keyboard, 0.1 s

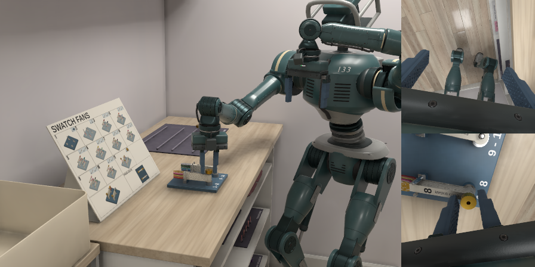R 27 533 1503, -1 100 0, 99 1 13, 30. L 312 292 1433, 0 100 0, -72 0 70, 110. Base. Camera 1399, 0 26 96, 100 0 0

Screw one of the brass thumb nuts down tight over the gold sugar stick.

R> d1 r1 w1 q6 z5
